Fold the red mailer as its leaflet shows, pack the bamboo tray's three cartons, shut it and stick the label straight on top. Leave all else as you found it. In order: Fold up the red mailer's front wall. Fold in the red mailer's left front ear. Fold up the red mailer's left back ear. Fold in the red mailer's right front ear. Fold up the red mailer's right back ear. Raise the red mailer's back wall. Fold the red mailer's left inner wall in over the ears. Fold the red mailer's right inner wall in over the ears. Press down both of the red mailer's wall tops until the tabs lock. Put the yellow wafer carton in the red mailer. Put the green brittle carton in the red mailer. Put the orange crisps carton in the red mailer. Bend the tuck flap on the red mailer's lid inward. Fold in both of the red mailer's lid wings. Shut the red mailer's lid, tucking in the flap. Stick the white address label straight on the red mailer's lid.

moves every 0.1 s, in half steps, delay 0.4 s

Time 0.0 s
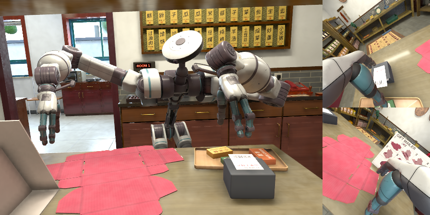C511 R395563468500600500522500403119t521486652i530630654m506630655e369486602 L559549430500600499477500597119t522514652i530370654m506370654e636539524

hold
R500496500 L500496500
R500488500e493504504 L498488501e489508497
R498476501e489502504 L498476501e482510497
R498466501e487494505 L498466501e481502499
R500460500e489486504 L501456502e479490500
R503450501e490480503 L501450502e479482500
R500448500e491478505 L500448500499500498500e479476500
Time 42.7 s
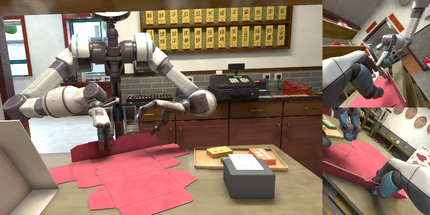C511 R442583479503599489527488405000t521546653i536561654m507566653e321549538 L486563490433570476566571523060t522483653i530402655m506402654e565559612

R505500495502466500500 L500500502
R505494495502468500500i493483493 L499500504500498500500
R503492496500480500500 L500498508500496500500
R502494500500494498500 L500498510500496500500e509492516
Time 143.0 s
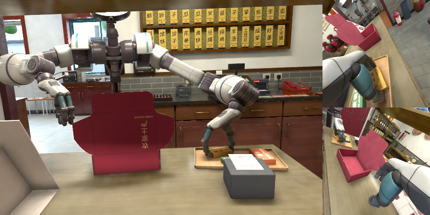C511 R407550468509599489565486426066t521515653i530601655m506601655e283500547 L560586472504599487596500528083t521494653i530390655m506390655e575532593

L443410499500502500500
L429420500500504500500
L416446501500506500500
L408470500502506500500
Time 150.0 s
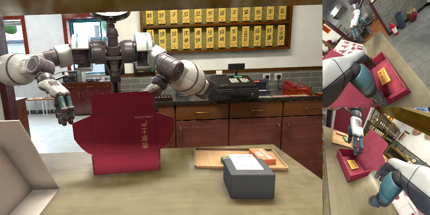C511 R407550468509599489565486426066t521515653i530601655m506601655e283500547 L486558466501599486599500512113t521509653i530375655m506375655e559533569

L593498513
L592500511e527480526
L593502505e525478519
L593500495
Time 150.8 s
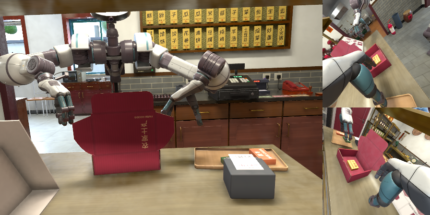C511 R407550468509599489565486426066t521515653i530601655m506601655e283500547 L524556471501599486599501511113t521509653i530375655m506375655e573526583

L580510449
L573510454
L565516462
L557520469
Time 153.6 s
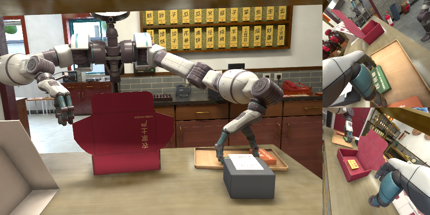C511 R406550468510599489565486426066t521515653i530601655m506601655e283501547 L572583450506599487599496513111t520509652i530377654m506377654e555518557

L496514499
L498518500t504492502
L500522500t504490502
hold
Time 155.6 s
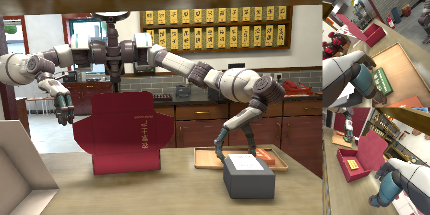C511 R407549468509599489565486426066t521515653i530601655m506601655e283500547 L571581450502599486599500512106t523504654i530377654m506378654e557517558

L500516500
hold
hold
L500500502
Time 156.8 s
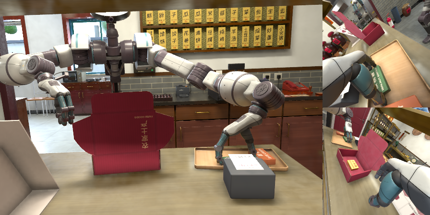C511 R407550468509599489565486426066t521515653i530601655m506601655e283500547 L571586450502599486599500512108t522506653i530378654m506378654e555518557

hold
Lt499497500i500503500m500500499
Lt500491501i500506500m500499500
Lt500487501i500507500m499500500
Lt500491501m500503500
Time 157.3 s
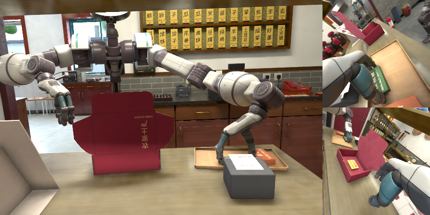C511 R407550468509599489565486426066t521515653i530601655m506601655e283500547 L571586450502599486599500512099t522502653i530382655m506384655e555518557

Lt500491501i500506501m500505500
hold
Lm500505500
hold
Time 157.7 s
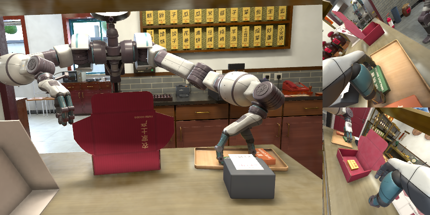C511 R407550468509599489565486426066t521515653i530601655m506601655e283501547 L571586450502599486599500512095t522500654i530384655m506383654e555518557

hold
L500488500
L500474500
L500462500
L498454502
L489438504
L478422510e536492534
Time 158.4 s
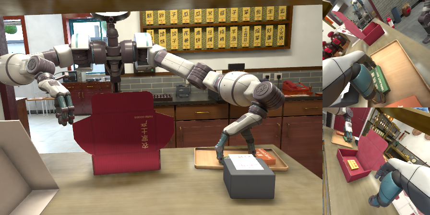C511 R407550468509599489565486426066t521515653i530601655m506601655e283501547 L571585450502599487599500512095t522500654i530385655m506385654e555518557

L459414520e544498546
L443416529e543504550
L431442537
L424468544
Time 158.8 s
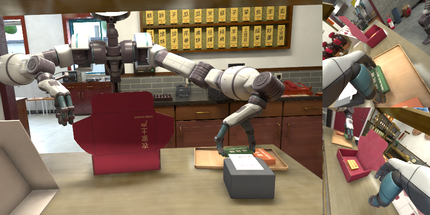C511 R407550468509599489565486426066t521515653i530601655m506601655e283501547 L571577450502599486599500512095t522500654i530385655m506385654e559517560

L416486552
L411490555
L405494554
L400496549
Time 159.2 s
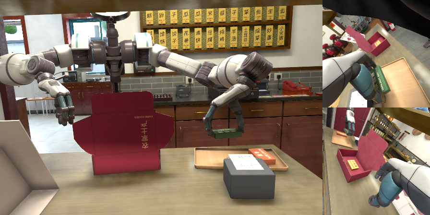C511 R407550468509599489565486426066t521515653i530601655m506601655e283500547 L561560455503599486599499512095t522500654i530385655m506385654e568518570

L398498530e501516516
L398500512
L397502495
L394506488
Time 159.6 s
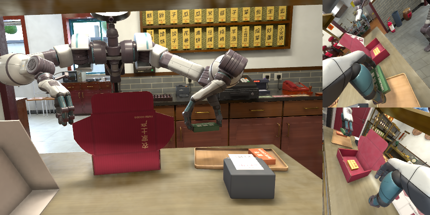C511 R407550468509599489565486426066t521515653i530601655m506601655e283501547 L541556467503599486599499512095t522500654i530385655m506385654e573524581

L395504485
L393502484500502502500
L397506487e463512460
L400506488
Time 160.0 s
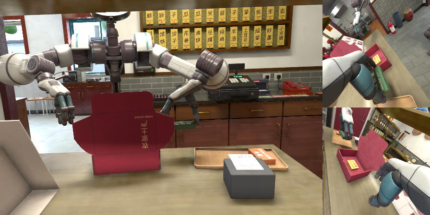C511 R407550468509599489565486426066t521515653i530601655m506601655e283500547 L520556471502599486599500512095t522500654i530385655m506385654e571527582

L409506485
L415508487
L425512489
L433516490
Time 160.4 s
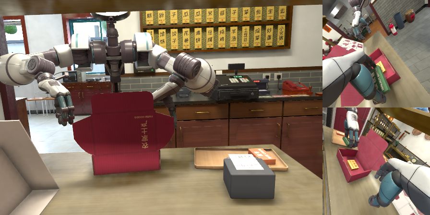C511 R407550468509599489565486426066t521515653i530601655m506601655e283500547 L497557468501599487599500512095t522500654i530385655m506385654e563531573

L440518492
L446520493
L468514496
hold
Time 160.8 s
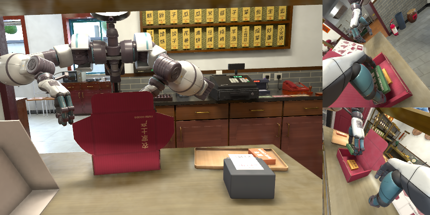C511 R407550468509599489565486426066t521515653i530601655m506601655e283500547 L479559465501599487599500512095t522500654i530385655m506385654e555534566

hold
L502498500
L500504498
L502526490
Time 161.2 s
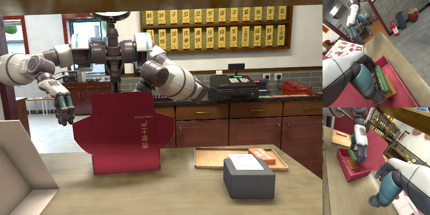C511 R407550468509599489565486426066t521515653i530601655m506601655e283500547 L469563463501599487599500512095t522500654i530385655m506385654e549537562

L504552482
L503568484
L502566490e493518507
L500550498
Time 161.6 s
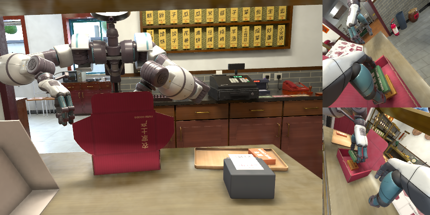C511 R407550468509599489565486426066t521515653i530601655m506601655e283500547 L469563463501599486599501512095t522500654i530385655m506385654e549537562

L500528500
L500516502
L500512502
hold
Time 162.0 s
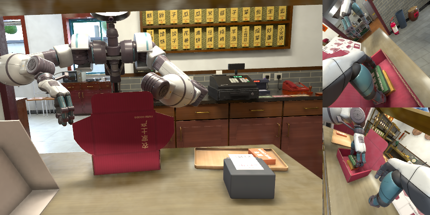C511 R407550468509599489565486426066t521515653i530601655m506601655e283500547 L469576460501599487599501511095t522500654i530385655m506385654e547541563

hold
hold
Lt500493500i499504500m500503500
Lt500498500i500501500m500501500
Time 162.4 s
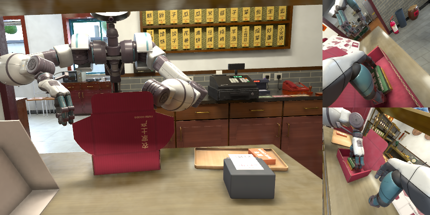C511 R407550468509599489565486426066t521515653i530601655m506601655e283500547 L469580460501599486599501512095t522500654i530385655m506385654e546542564

Lt500501500i500499500m500499500
hold
Lt500501500i500499500m500499500
Li500499500m500499500
Lt500503500i500497500m500497500
Lt500507500i500494500m500492500
Lt500507500i500496501m500491500
Li500495500
Li500497500
hold
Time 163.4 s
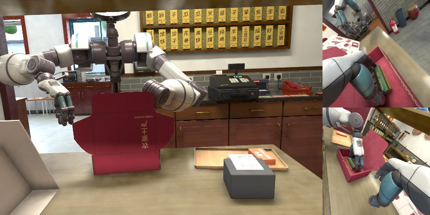C511 R407550468509599489565486426066t521515653i530601655m506601655e283500547 L469581460501599486599501512102t521504653i530381655m506382654e546542564

hold
hold
L500498500
hold
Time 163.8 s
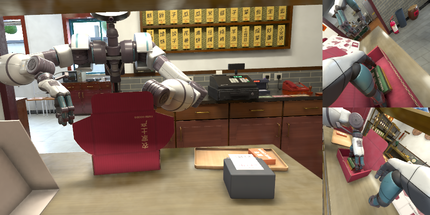C511 R407550468509599489565486426066t521515653i530601655m506601655e283500547 L469581460501599486599501512115t521510653i530374655m506374654e546542564

L500498500
hold
hold
L497458504t500496500i500501500m500504500
L497420505t500493500i500505500m500507500
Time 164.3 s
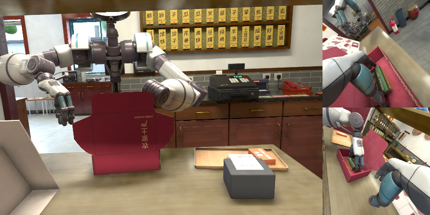C511 R407550468509599489565486426066t521515653i530601655m506601655e283500547 L469580460501599486599501512115t521510653i530374655m506374654e546542564

L496408507t500490500i500508500m500510500
L503430513t500490500i500509499m500511500
L536448515t500489500i500510499m500511500
L572458517498500500500t500489500i500510500m500511500
L600476521t500495500i500505500m500505500e559478543
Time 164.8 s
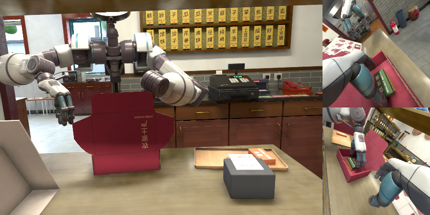C511 R407550468509599489565486426066t521515653i530601655m506601655e283500547 L469569461501599486599501512105t522504653i530378655m506379654e548539563

L610484521498500500500t500496500i500505500m500505500
L609490518t500499500i500502500m500501500
L603492515498500500500t500495500i500504500m500502500
L599494514t500499500i500502500
